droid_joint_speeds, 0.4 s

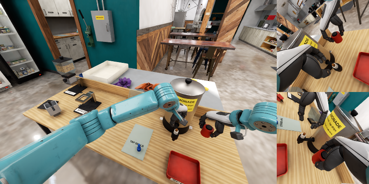R joints 105 59 -113 111 69 -40 32, 506 -231 980, 0 0 -100, 87 50 0, 35, tips 16 21 124, 25 71 126, 6 71 125. L joints 68 4 -62 89 40 -81 30, 505 -85 1000, -1 1 -100, -77 63 1, 34, tips 15 -23 124, 23 -72 125, 6 -71 125. Torso joints 337. Base. Camera 143 19 1410, 80 18 -58, 22 -98 0

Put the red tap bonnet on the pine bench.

[-0.47, -0.06, -0.07, -0.16, -0.82, 0.19, 0.76, 0.79, 0.000, 0.000, 0.000, 0.000, 0.000, 0.000, 0.000, 0.000, 0.000, -0.11, -0.07, -0.09, -0.16, -0.11, 0.18, -0.03, 0.63, 0.000, 0.000, 0.000, 0.000, 0.000, 0.000, 0.000, 0.000, 0.000, 0.003, 0.000, 0.000, 0.000]
